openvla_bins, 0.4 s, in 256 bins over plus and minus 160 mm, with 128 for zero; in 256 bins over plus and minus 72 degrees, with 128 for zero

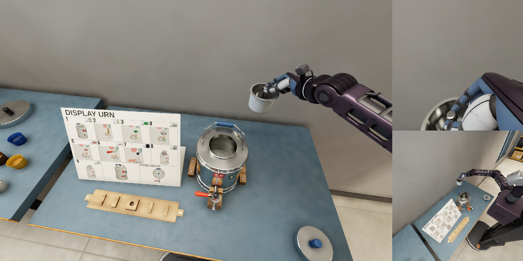R 239 -144 573, -69 16 71, 43 -71 56, 5, tips 13 25 104, 13 49 105, 5 38 53, -9 35 47, -18 35 43. Base. Camera 677, 0 -63 -78

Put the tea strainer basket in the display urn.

81 155 84 128 113 110 0 128 128 128 128 128 128 128 128 128 128 128 128 128 128 128 128 128 128
